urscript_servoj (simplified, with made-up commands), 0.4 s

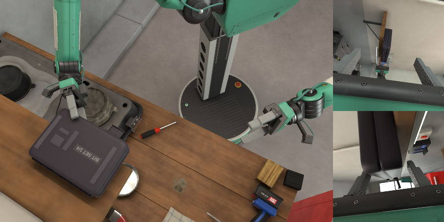R joints 21 135 -89 110 -96 -70 -64, 306 -734 549, 100 -5 0, 0 1 -100, 74. L joints 79 9 -86 93 -43 5 32, 543 -282 546, 6 -100 0, -2 0 100, 110. Torso joints 847. Camera 732 -558 1321, -41 10 -91, 37 93 -7
right: servoj([0.3591, 2.3485, -1.5614, 1.9188, -1.6770, -1.2234, -1.1219])
right: rq_move(83)
left: servoj([1.3840, 0.1592, -1.5022, 1.6153, -0.7584, 0.0811, 0.5550])
left: rq_move(0)
set_torso([0.847])

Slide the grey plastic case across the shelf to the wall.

right: servoj([0.3504, 2.4277, -1.5284, 2.0989, -1.5885, -1.1503, -1.2438])
left: servoj([1.3848, 0.1576, -1.5020, 1.6127, -0.7579, 0.0822, 0.5554])
